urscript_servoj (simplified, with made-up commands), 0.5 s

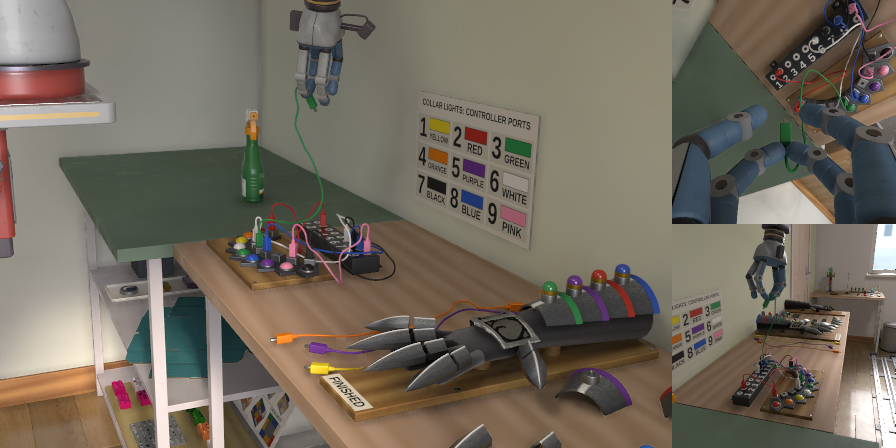R joints -13 35 118 42 24 103, 634 181 295, 9 29 -95, -62 -73 -28, 26, tips 18 -22 146, 18 21 146, -18 9 144, -18 -7 144. Torso joints 599. Base. Camera 81 -1144 451, 39 88 -26, 92 -40 1
servoj([-0.2233, 0.6137, 2.0617, 0.7382, 0.4104, 1.8062])
rq_move(201)
set_thumb([0.018, -0.022, 0.146])
set_index([0.018, 0.021, 0.146])
set_middle([-0.018, 0.009, 0.144])
set_ring([-0.018, -0.007, 0.144])
set_torso([0.599])
set_base([0.000, 0.000, 0.0000])

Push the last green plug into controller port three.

servoj([-0.2408, 0.9667, 1.6967, 0.5462, 0.7646, 1.9093])
rq_move(202)
set_middle([-0.020, -0.002, 0.139])
set_ring([-0.017, 0.004, 0.139])
set_base([0.000, 0.000, 0.0001])
